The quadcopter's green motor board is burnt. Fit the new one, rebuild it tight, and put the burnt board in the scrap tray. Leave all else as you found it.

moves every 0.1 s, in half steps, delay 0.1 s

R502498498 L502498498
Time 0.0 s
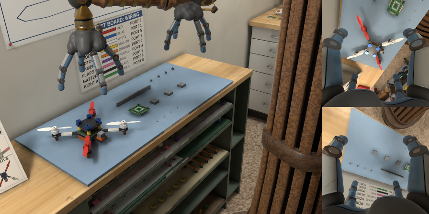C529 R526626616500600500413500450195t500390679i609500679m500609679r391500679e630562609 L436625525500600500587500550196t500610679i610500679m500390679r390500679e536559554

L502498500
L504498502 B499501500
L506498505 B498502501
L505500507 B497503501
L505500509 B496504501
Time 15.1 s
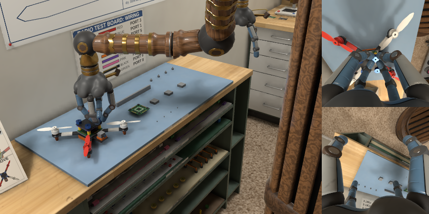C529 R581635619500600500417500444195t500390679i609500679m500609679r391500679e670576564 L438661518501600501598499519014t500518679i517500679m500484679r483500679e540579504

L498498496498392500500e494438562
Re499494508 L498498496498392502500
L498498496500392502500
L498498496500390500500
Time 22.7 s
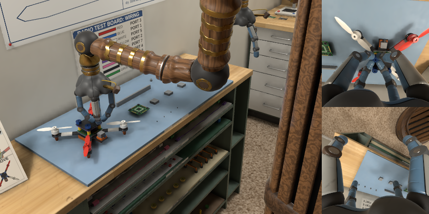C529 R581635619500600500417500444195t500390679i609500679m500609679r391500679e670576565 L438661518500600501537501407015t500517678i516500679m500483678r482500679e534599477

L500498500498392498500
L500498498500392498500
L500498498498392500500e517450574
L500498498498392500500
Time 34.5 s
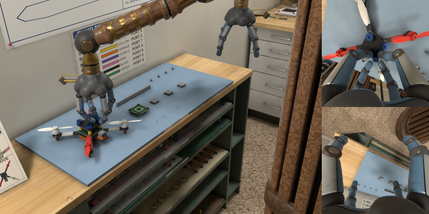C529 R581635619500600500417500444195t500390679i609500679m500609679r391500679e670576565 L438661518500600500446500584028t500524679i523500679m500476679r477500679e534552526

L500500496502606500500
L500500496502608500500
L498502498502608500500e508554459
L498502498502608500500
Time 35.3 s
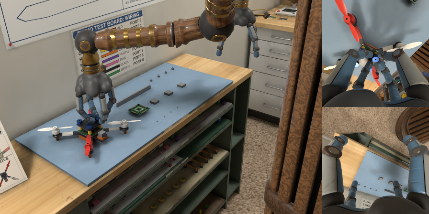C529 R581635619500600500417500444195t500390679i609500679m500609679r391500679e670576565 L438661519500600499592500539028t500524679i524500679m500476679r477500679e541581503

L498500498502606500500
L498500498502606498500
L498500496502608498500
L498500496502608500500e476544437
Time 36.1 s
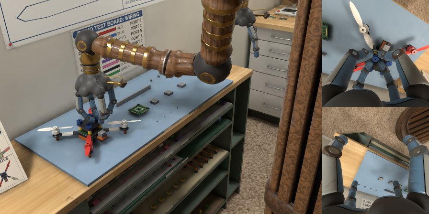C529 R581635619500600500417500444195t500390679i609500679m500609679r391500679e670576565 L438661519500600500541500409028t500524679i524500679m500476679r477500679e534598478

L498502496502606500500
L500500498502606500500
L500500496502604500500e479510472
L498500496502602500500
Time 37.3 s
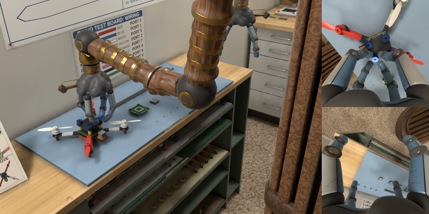C529 R581635619500600500417500444195t500390679i609500679m500609679r391500679e670576565 L438661519500600500407500536024t500521679i522500679m500478679r478500679e521606457

Lt500494500i495500500m500506500r505500500
L500498498500500500500t500498500i495500500m500506500r505500500
Lt500500499i495500500m500501499r501500499
Lt500495497i496500497m500505496r505500497
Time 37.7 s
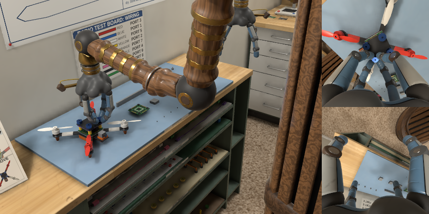C529 R581635619500600500417500444195t500390679i609500679m500609679r391500679e670576565 L438661519500600500408500539016t500517680i518500680m500482680r482500680e521606457

Lt500491496i492500495m500509495r509500495
Lt500491496i492500495m500510495
L500498498500484500500
L500500498500446500500e506496517
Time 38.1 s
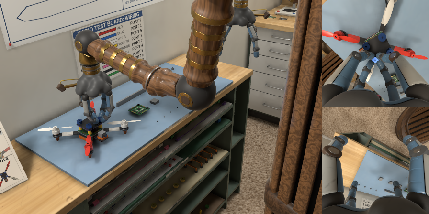C529 R581635619500600500417500444195t500390679i609500679m500609679r391500679e670576565 L438661519500600500407500537015t500516679i517500679m500482679r483500679e521606457

L500500496500414500500i491500495m499511494r509501495
L502498496500402500500t500492496i490500495m499512494r510501495
L502500496500400500500t500491495i488499493m498514493r512501494e512494523
L500500498500400498500
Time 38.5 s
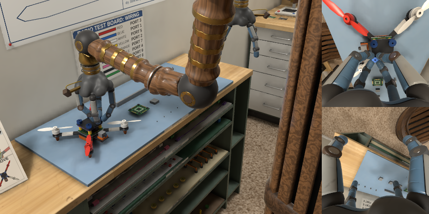C529 R581635619500600500417500444195t500390679i609500679m500609679r391500679e670576565 L438661519500600500401500484015t500516679i517501679m501482679r483500679e523606459

L500498498500398498500m499513493
L502498498500396500500e517490534
L502498498498396500500
L502498498498396500500e520484546
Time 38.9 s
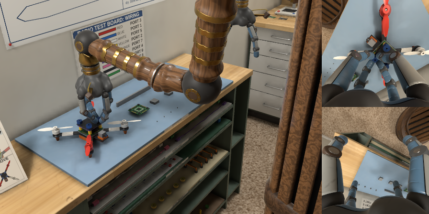C529 R581635619500600500417500444195t500390679i609500679m500609679r391500679e670576565 L438661519500600501449501414014t500516679i517500678m500482679r483500679e527604465

L500498498500394500500
L500498498500392500500e525476557
L500498498500390498500
L500498500500390498500e526464571
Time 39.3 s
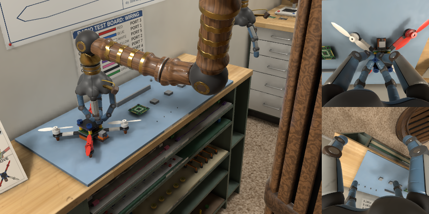C529 R581635619500600500417500444195t500390679i609500679m500609679r391500679e670576565 L439661519500600501518501402014t500516679i517500678m501482679r483500679e532601472

L498498500498392500500
L498498500498392500500e521456574
L498498498498392500500
L498498498498392500500
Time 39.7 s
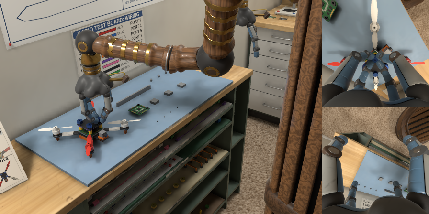C529 R581635619500600500417500444195t500390679i609500679m500609679r391500679e670576565 L439661519501600501590500456014t500516679i517500678m501482679r483500679e539590490

L496498498498390500500e509442573
L496498498500390500500
L496498498500392500500
L496498498498392500500
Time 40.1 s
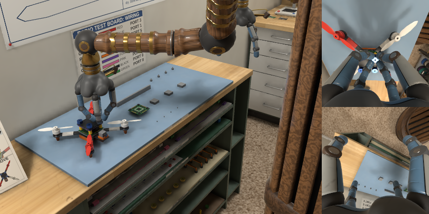C529 R581635619500600500417500444195t500390679i609500679m500609679r391500679e670576565 L439661519501600501596499527014t500516679i517500678m501483679r483500679e541581502

L496498498498392502500e492438562
L496498498498392502500
L496498496498390500500
L496498496500390500500
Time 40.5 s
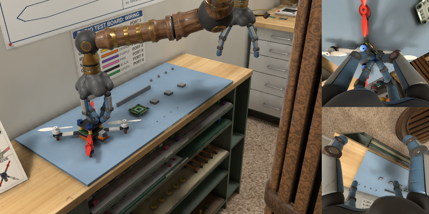C529 R581635619500600500417500444195t500390679i609500679m500609679r391500679e670576565 L439661519501600501546499589014t500516679i517500678m500483679r483500679e540568515

L496498496500392502500
L498498496498394500500
L498498496498394500500
L498498496498396500500
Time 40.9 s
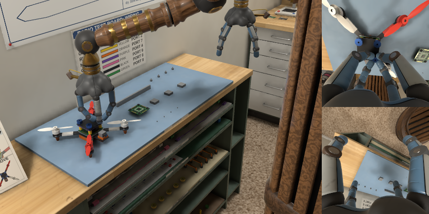C529 R581635619500600500417500444195t500390679i609500679m500609679r391500679e670576565 L438661519501600501465499594014t500516679i517500678m500483679r483500679e536556524

L498498496498396500500i489499494m499512494r512501493
L500498496500396500500e470446525
L500498498500398500500
L500498498498418500500
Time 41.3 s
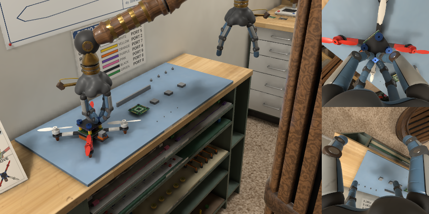C529 R581635619500600500417500444195t500390679i609500679m500609679r391500679e670576565 L438661519500600501409500541014t500516679i517500678m500482679r483500679e530544530

L500494498498458500500
L500488498
L500480498500500500500
L500480496
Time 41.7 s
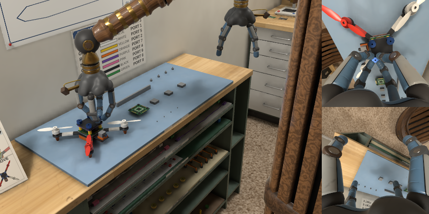C529 R581635619500600500417500444195t500390679i609500679m500609679r391500679e670576565 L438660519500600500400500504014t500516679i517500678m500482679r483500679e528538532

L500486496i489501494
L500492498
hold
hold
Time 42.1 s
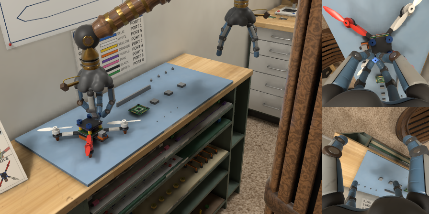C529 R581635619500600500417500444195t500390679i609500679m500609679r391500679e670576565 L438657519500600500400500504014t500516679i517500678m500482679r483500679e528536533

hold
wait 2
L500494496500508500500
L502492498500518500500
L511492507500532500500
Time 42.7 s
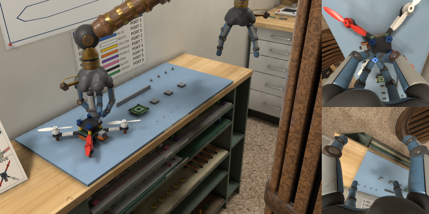C529 R581635619500600500417500444195t500390679i609500679m500609679r391500679e670576565 L438656519500600500400500506014t500516679i517500678m500482679r483500679e529536533

L523494516500548500500
L536500525502568500500
L547506535502584500500
L554508541500596500500e566534480
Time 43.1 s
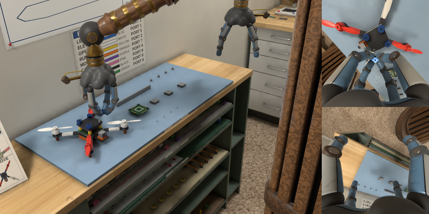C529 R581635619500600500417500444195t500390679i609500679m500609679r391500679e670576565 L443655523500600500409500541014t500516679i517500678m500482679r483500679e537540532

L560510546500604500500e569536474
L562514546502608500500e567542468
L560516546502608500500
L560518544500608500500
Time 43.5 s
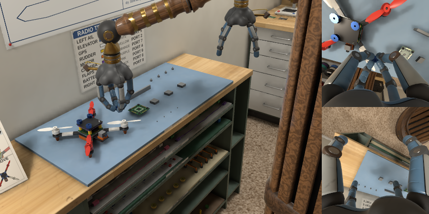C529 R581635619500600500417500444195t500390679i609500679m500609679r391500679e670576565 L456658533500600500464500593014t500516679i517500678m500482679r483500679e552548526

L560518546502608498500m500513493r513500493
L560518546502606498500
L560518546502606500500
L562518546502608500500e532544455
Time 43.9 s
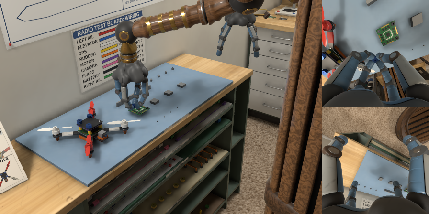C529 R581635619500600500417500444195t500390679i609500679m500609679r391500679e670576565 L470662543500600500544500590014t500516679i517500678m500482679r483500679e565559515

L562518546502606498500
L560518546502600498500
L558518546502592500500
L556516541500576500500
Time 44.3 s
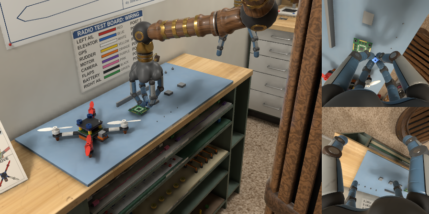C529 R581635619500600500417500444195t500390679i609500679m500609679r391500679e670576565 L485666555500600500597500522014t500516679i517500678m500482679r483500679e572571502

L551518537500560498500
L534526527502540498500
L519536514502524498500e488510495
L508534505502512498500
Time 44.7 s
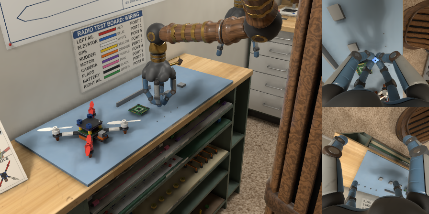C529 R581635619500600500417500444195t500390679i609500679m500609679r391500679e670576565 L494671563500600499599500484014t500516679i517500678m500482679r483500679e572574498

L502526498t500493497i492501496m500510495r510500495
L498516496t500498499i497500499m500503499r503500499
L498508496t500501500i501500500m500499500r499500500
Li501500500m500499500r499500500
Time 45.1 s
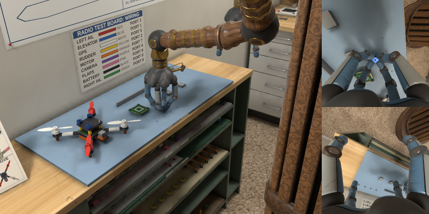C529 R581635619500600500417500444195t500390679i609500679m500609679r391500679e670576565 L495677563500600500598499479015t500517680i517501679m500482679r483500679e570576498

Lt500502499i502500499m500498499r498500499
Lt500503500i502500500m500497500r498500500
Lt500507500i506500500m500494500r494500500
Lt500509500i506500500m500492500r494500500
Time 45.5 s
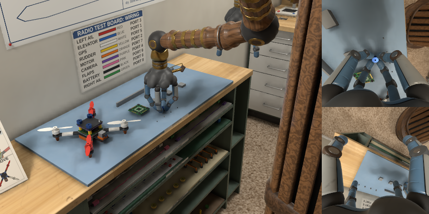C529 R581635619500600500417500444195t500390679i609500679m500609679r391500679e670576565 L495677563500600500598500479019t500519679i519501678m500480679r481500679e570576498

Lt500508500r494500500
Lt500506500m500497500r497500500
L500496498t500499500m500501500r499500500
L500494498t500497499i497499499m500503499r504500499
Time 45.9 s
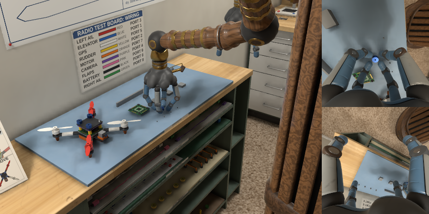C529 R581635619500600500417500444195t500390679i609500679m500609679r391500679e670576565 L495677563501600500598500479035t500528679i525501678m500473679r475500679e570576498

L500488498t500493498i493499497m500508497r508500497
L500480496t500499500i500499500m500501500r501500500
L498470496500502500500i503500501m500498501r497500501
L496460496500506500500
